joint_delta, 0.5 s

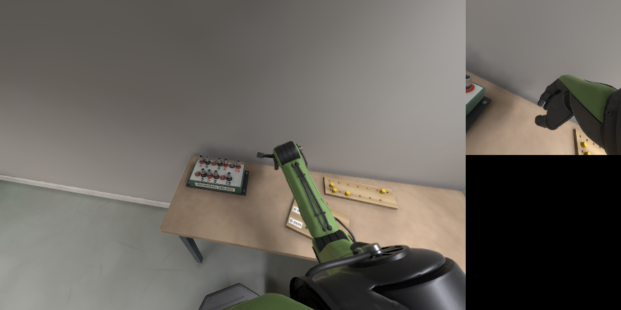R joints 12 24 102 -82 37, 533 -350 142, 3 -4 -100, 81 -58 4, 20, tips 15 29 125, 24 64 125, 7 64 125, -10 40 66. Torso joints 823. Base. Head -17 49. Camera 124 -24 755, 63 -19 -75, -30 -96 0

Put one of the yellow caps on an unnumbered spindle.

R514588429459690501t500500500i500500500m500500500r500500500 B500500500 E501500
